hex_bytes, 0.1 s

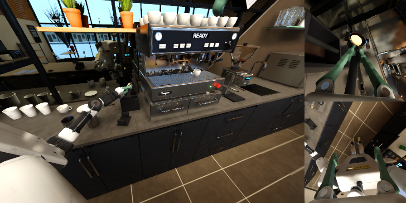R 169 -41 188, 0 100 0, 88 0 -47, 124. L -198 383 806, 45 10 89, 49 -86 -15, 11. Camera 610, 0 54 84, 100 0 0

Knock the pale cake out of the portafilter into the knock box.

8007FF8008008008000007FC8017EB7EC809568FFF
